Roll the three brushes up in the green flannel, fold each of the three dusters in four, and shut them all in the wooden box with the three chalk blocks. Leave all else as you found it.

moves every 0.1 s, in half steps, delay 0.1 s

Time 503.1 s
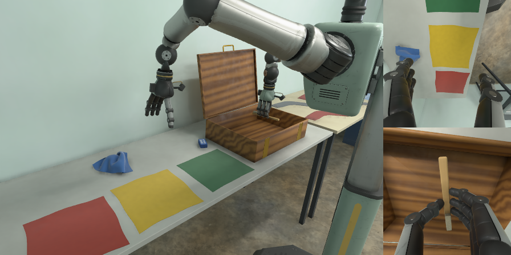C525 R606631586500600500435500424010t500485645i523512647m500512647r477512647e670530605 L471593475489599492557499418126t500576645i523426647m500426647r477426647e508497418

L504498496
hold
hold
R478498472500486500500
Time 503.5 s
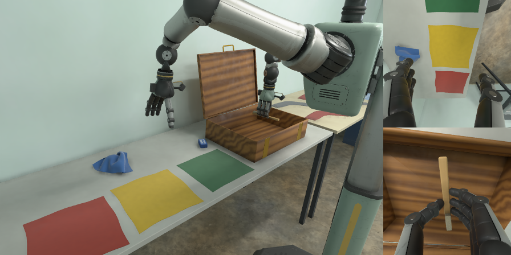C525 R606630586500600500435500424010t500485645i523512647m500512647r477512647e670530605 L472593475489599492557499418126t500576645i523426647m500426647r477426647e508497418

R453498447500474500500
R441498437500468500500
R441498437500468500500
R445498437500468500500
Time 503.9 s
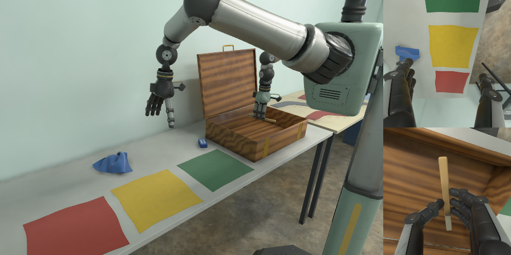C525 R594630574500600500453500412010t500485645i523512647m500512647r477512647e653530605 L471593475489599492557499418126t500576645i523426647m500426647r477426647e508497418

R445498439500468502500e410496489
R445498439500468502500
R445498439500468500500
R445500439500468500500
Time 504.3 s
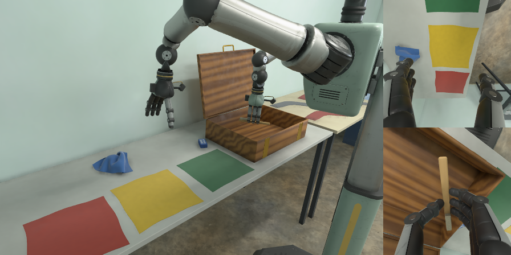C525 R582630561500600500475500403010t500485645i523512647m500512647r477512647e634530602 L472593475489599492557499418126t500576645i523426647m500426647r477426647e508497418

R443498437500468500500
R445498439500470502500
R445498439500468502500e419500461
R445498441500468500500e421496457
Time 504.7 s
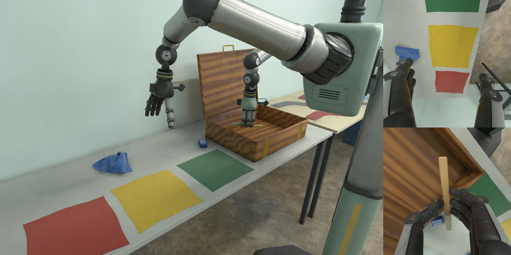C525 R569631548500600500499500400010t500485645i523512647m500512647r477512647e616530595 L471593475489599492557499418126t500576645i523426647m500426647r477426647e508497418

R443498439500468500500e423498451
R443498439500468502500e431500451
R445498439500468502500e433500449
R447500441500468500500e437502445 L504498500498500500500
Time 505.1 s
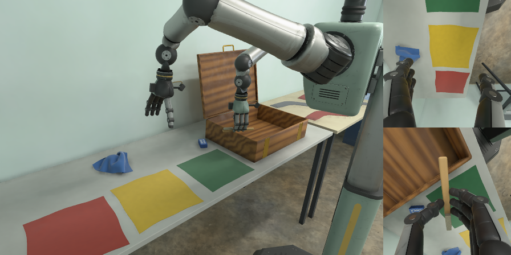C525 R558631536500600500520500402010t500485645i523512647m500512647r477512647e604530587 L471593475489599492557499418126t500576645i523426647m500426647r477426647e508497418

R445500441498468502500e441502445
R449508441498468502500
R453516445500470502500 L504500500
R455526445500472500500
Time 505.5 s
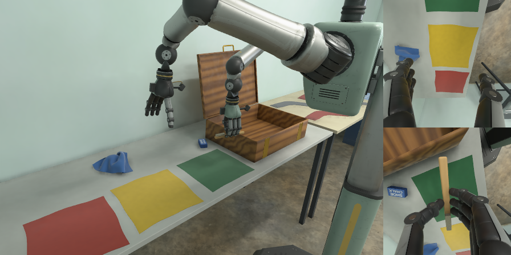C525 R545632523500600500543500410010t500485645i523512647m500512647r477512647e592530575 L471593475489599491557499418126t500576645i523426647m500426647r477426647e508496418

R457534447500474500500
R461544447500474502500
R465546452500476502500
R480528470500486502500
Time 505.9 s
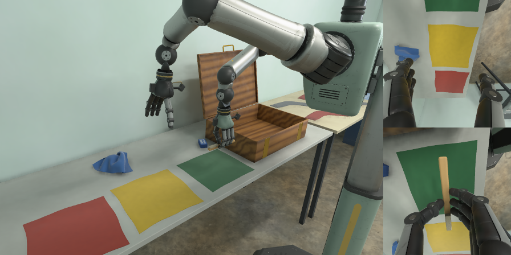C525 R535642510501600500562500422010t500485645i523512647m500512647r477512647e581537557 L471593475489599491557499418126t500576645i523426647m500426647r477426647e508496419

R496508490
hold
hold
hold
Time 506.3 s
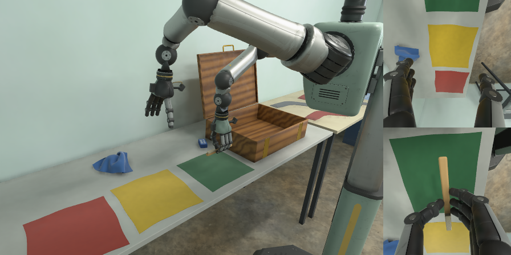C525 R534643509500600500563500423010t500485645i523512647m500512647r477512647e580538556 L472593475489599491557499418126t500576645i523426647m500426647r477426647e508496419

Rt500509497i500493497m500493497
R504498502
hold
hold
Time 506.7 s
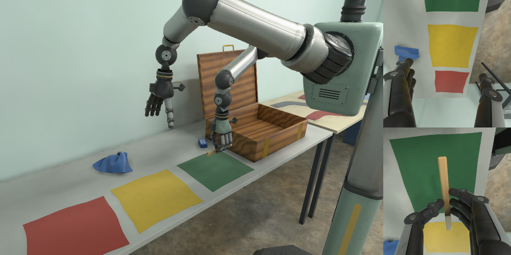C525 R534643509500600500563500423010t500485645i523512646m500512646r477512646e580538556 L471593475489599491557499418126t500576645i523426647m500426647r477426647e508496419

R504498502
hold
hold
R502524502500498500500
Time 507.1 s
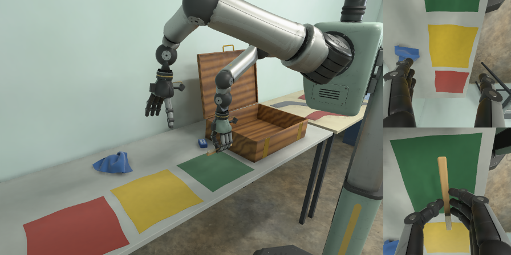C525 R534643509500600500563500423010t500485645i523512646m500512646r477512646e580538556 L471593475489599491557499418126t500576645i523426647m500426647r477426647e508496419

R502548502
R504558502
R504558504
R502554504i500495498m500494498
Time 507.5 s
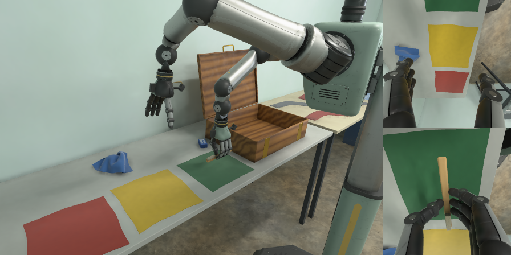C525 R534653510500600500564500423010t500485645i523512646m500512646r477512646e580543554 L471593475489599491557499418126t500576645i523426647m500426647r477426647e508496419

R502550504e498528482
R504546502
R504540500
R502522500
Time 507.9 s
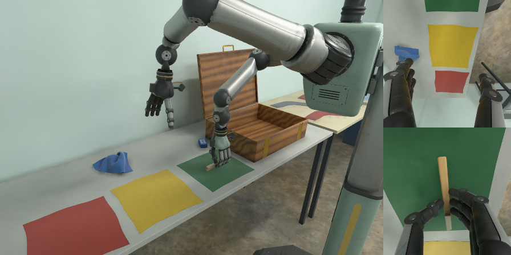C525 R534666510500600500564500423010t500485645i523512646m500512646r477512646e580551550 L471593475489599491557499418126t500576645i523426647m500426647r477426647e508497418

R502506500
hold
hold
hold
R502500500
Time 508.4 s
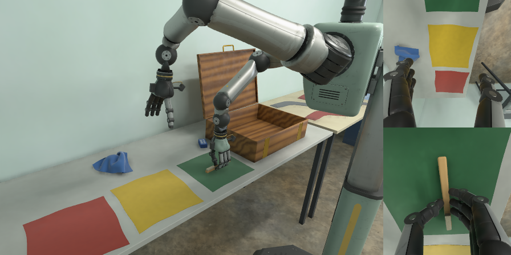C525 R534667510500600500564500423010t500485645i523512646m500512646r477512646e580552550 L471593475489599491557499418126t500576645i523426647m500426647r477426647e508497419

R502502500
R504504500
R504504502
R504506502
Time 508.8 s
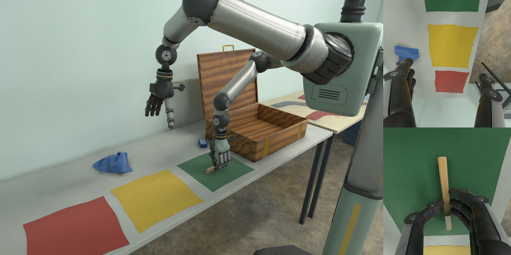C525 R534668510500600500564500423010t500485645i523512646m500512646r477512646e580552550 L471593475489599491557499418126t500576645i523426647m500426647r477426647e508497419

R502506500
R502504500
R502504500
R504504500
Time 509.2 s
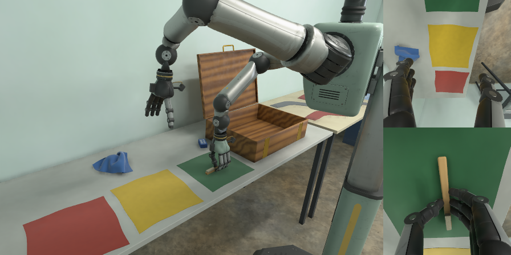C525 R534669510500600500564500423010t500485645i523512646m500512646r477512646e580553549 L471593475489599491557499418126t500576645i523426647m500426647r477426647e508497419

R504504500e502516496
R502504500t500511495m500495498e506516500
R504498500e496498494
hold
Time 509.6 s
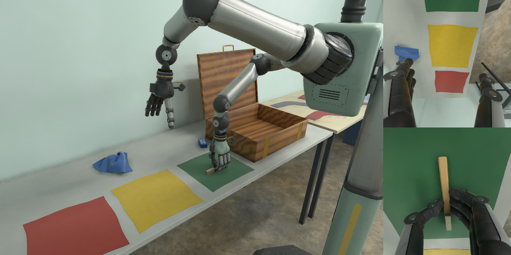C525 R534670510500600500564500423009t500485644i523512646m500512646r477512646e581554549 L472593475489599491557499418126t500576645i523426647m500426647r477426647e508497419

R502498500
hold
hold
hold
Rt500510496i500495498m500495498r500495498
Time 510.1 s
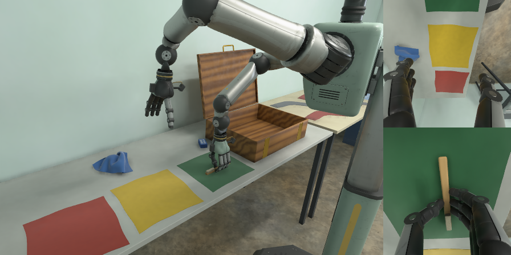C525 R534670510500600500564500423010t500485644i523512646m500512646r477512647e580554549 L472593475489599491557499418126t500576645i523426647m500426647r477426647e508497419

Rt500505498i500499499m500499499r500499499
Rt500498500i500504500m500504500r500504500
Rt500494500i500506500m500507500r500507500
Rt500493500i500506500
hold
Rt500498500
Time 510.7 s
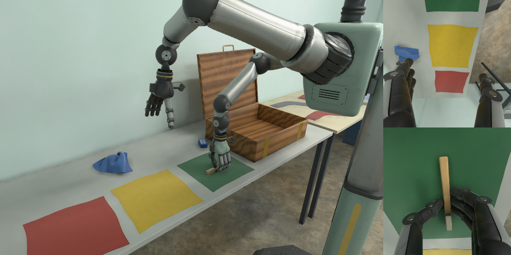C525 R534670510500600500564500423021t500480644i523518646m500518646r477518647e580554549 L471593475489599491557499418126t500576645i523426647m500426647r477426647e508497419

hold
hold
hold
R504482502
R504466502i500499500
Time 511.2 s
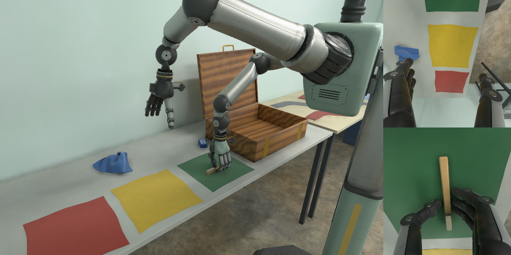C525 R534668510500600500564500423023t500479644i523520646m500519646r477519647e580553550 L471593475489599491557499418126t500576645i523426647m500426647r477426647e508497419

R502460502
R502460500
R504460500
R504462500
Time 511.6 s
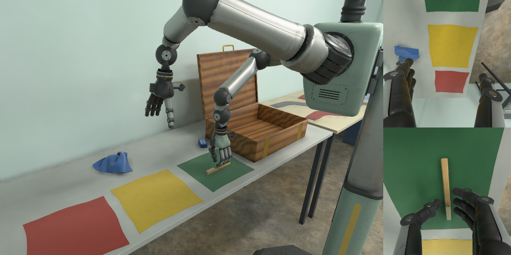C525 R534660511500600500564500423023t500479644i523519646m500519646r477519647e580548553 L471593475489599491557499418126t500576645i523426647m500426647r477426647e508497419

R502476500
hold
R502498500
hold
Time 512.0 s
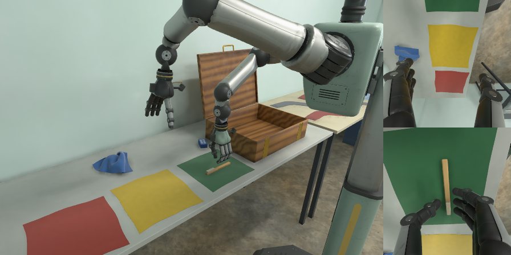C525 R534657511500600500564500423023t500479644i523519646m500519646r477519647e580546554 L471593475489599491557499418126t500576645i523426647m500426647r477426647e508497419

R504492502t500499500i500502500m500501500r500501500
R508466508500504500500
R512436512500506500500t500498500i500503500m500502500r500502500
R516422516500508500500t500498500m500502500r500502500
